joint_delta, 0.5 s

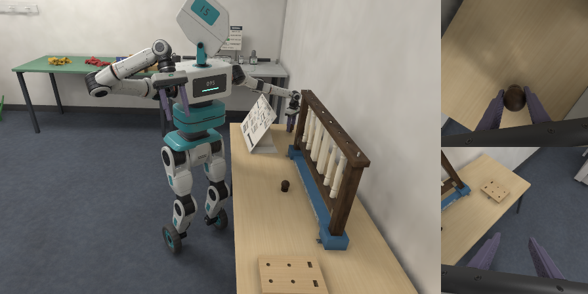R joints 140 72 -94 123 -79 101 56, 401 -319 514, 50 -4 -87, -8 -100 0, 65. L joints 138 124 -132 50 -110 75 -53, 73 769 40, 1 0 -100, 15 -99 0, 44. Torso joints 386. Base. Camera 1323 -798 958, -70 52 -49, 58 81 3

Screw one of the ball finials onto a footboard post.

R500500500499500501499500 L375542658701516593557490 B500500500
